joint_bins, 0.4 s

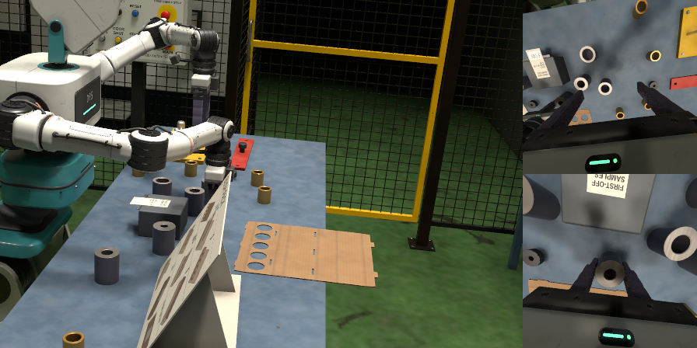R joints 86 6 -92 76 -94 87 -111, 482 22 30, 0 0 -100, -1 100 0, 56. L joints 124 54 -105 111 113 -95 56, 400 244 216, 0 0 -100, -1 100 0, 128. Torso joints 365. Base. Camera 700 -1744 825, -5 94 -34, 99 9 8

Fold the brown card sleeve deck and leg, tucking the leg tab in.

133 129 131 131 132 133 129 79 128 129 128 129 128 128 129 255 128 128 128 128
